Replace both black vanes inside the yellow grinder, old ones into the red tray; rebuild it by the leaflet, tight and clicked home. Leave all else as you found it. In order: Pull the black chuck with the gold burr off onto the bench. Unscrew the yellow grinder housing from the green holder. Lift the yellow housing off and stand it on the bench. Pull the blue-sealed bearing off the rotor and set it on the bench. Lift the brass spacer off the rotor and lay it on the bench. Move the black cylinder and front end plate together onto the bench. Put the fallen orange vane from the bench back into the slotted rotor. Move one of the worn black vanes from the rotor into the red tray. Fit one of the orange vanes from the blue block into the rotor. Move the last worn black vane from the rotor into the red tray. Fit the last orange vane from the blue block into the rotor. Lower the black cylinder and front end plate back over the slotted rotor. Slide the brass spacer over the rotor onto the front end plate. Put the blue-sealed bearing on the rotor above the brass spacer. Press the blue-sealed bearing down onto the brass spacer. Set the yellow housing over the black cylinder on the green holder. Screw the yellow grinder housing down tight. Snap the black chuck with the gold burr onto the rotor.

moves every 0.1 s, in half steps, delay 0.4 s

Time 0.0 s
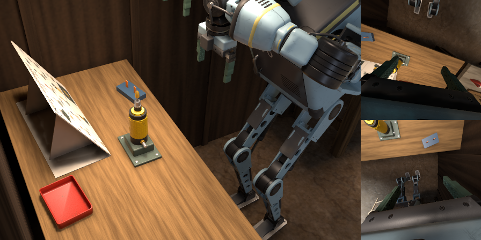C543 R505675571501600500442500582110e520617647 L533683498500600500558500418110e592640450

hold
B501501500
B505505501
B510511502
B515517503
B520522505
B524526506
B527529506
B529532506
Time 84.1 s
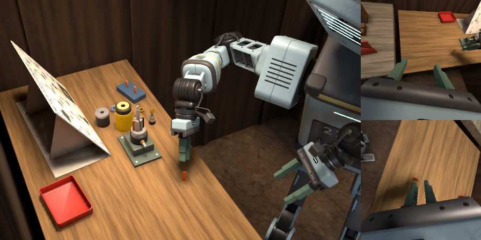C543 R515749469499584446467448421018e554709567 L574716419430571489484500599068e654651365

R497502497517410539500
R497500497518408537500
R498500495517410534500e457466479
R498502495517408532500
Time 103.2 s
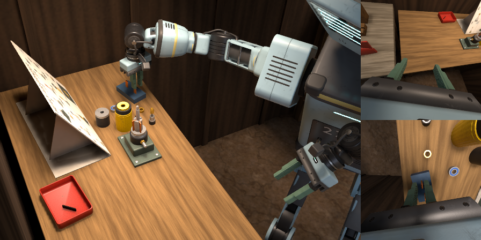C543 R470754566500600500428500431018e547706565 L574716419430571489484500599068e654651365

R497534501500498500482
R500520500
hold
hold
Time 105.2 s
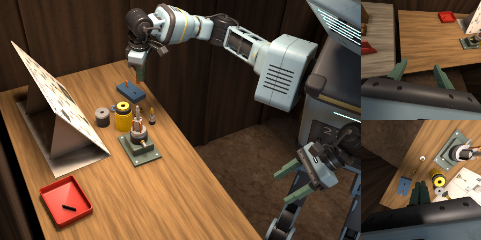C543 R477725536499600501483500401002e545693568 L574716419430571489484500599068e654651365

R515518429498454499500
R500530455498470499500
R487534478498484499500
R487534491
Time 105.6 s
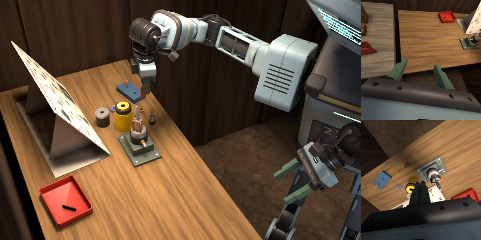C543 R483719511499600501527501404002e537690563 L574716419430571489484500599068e654651365

R494528498
R500516500
R500506500
hold
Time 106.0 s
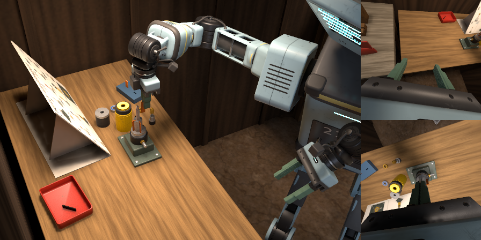C543 R483726503500600500546500411002e532690560 L574716419430571489484500599068e654651365

hold
R497504501
R496510500
R498514499
R500514500
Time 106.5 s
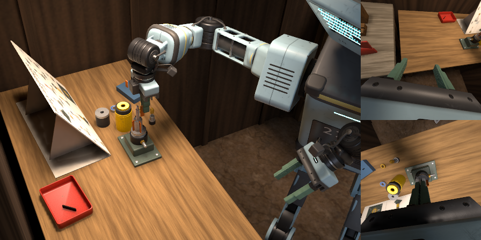C543 R483729503500600500546500411002e532690560 L574716419430571489484500599068e654651365

hold
R500504500
hold
hold
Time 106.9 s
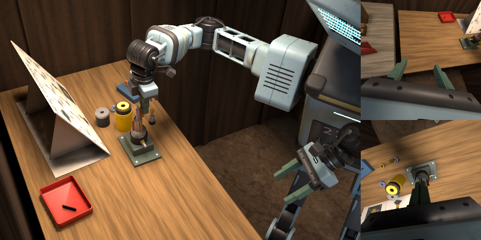C543 R482731503500600500546500411002e532690560 L574716419430571489484500599068e654651365

R500512500
R500526500e500494500
R500532500
R498534499
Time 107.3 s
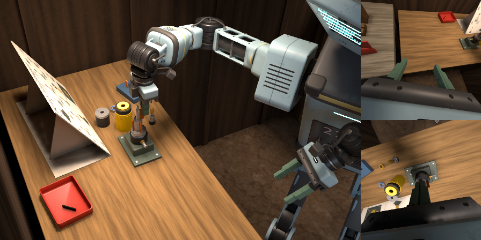C543 R482732503500600500546500411002e533691560 L574716419430571489484500599068e654651365

R498530499
R498522499
R498512499
R498504499502500501516
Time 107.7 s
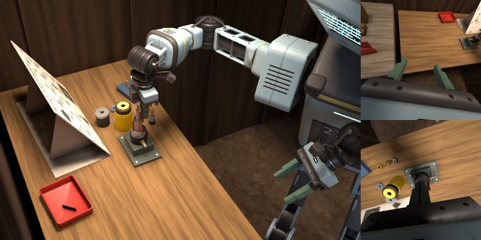C543 R482736503500600500545500411002e533690561 L574716419430571489484500599068e654651365

hold
hold
hold
R503498499
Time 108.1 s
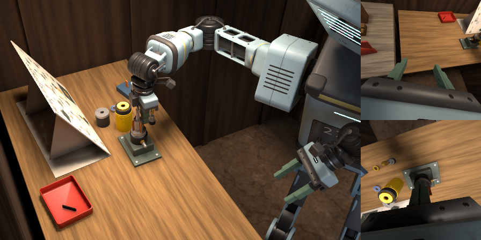C543 R482741503500600500546500411002e533691561 L574716419430571489484500599068e654651365

R502484501
R500470500
R500464500
R500468500
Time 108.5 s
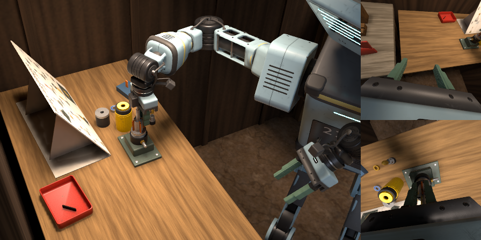C543 R482741503500600500545500411018e533690561 L574716419430571489484500599068e654651365

R500482500
R500494500
hold
hold
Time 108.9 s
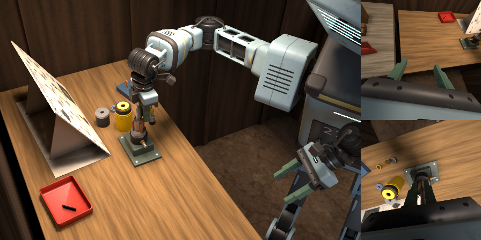C543 R482736503500600500546500411018e533690560 L574716419430571489484500599068e654651365

R497500507498464499500
R493502512498428499500
R488502515500408500500
R484502513500400500500e499488502
